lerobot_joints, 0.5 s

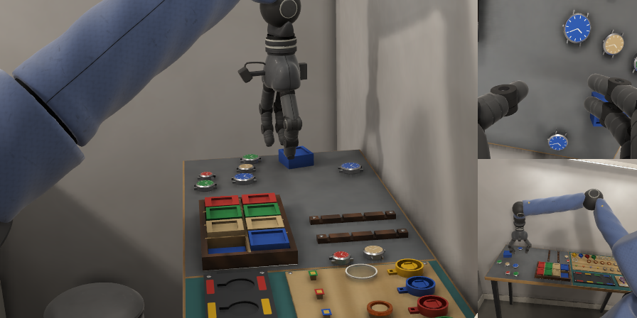R joints 124 7 -122 83 -68 37 99, 832 55 84, -1 0 -100, 43 90 -1, 69, tips 0 -47 176, 15 45 178, -15 45 178. Torso joints 415. Base. Camera -156 -1076 550, 58 75 -32, 78 -62 -5
{"j1.pos": 123.8, "j2.pos": 6.8, "j3.pos": -121.6, "j4.pos": 83.1, "j5.pos": -67.8, "j6.pos": 37.0, "j7.pos": 99.2, "grip.pos": 45, "thumb_x.pos": 0.0, "thumb_y.pos": -46.6, "thumb_z.pos": 176.4, "index_x.pos": 15.2, "index_y.pos": 45.1, "index_z.pos": 178.1, "middle_x.pos": -15.2, "middle_y.pos": 45.0, "middle_z.pos": 178.5, "t1.pos": 415.1, "forward.pos": 0.0, "left.pos": 0.0, "turn_left.pos": 0.0}

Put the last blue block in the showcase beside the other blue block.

{"j1.pos": 119.4, "j2.pos": -4.8, "j3.pos": -128.2, "j4.pos": 62.4, "j5.pos": -66.9, "j6.pos": 44.1, "j7.pos": 86.0, "grip.pos": 46, "thumb_x.pos": 0.0, "thumb_y.pos": -46.9, "thumb_z.pos": 176.5, "index_x.pos": 15.2, "index_y.pos": 45.5, "index_z.pos": 178.2, "middle_x.pos": -15.2, "middle_y.pos": 45.4, "middle_z.pos": 178.5, "t1.pos": 415.1, "forward.pos": 0.1, "left.pos": 0.1, "turn_left.pos": 0.0}
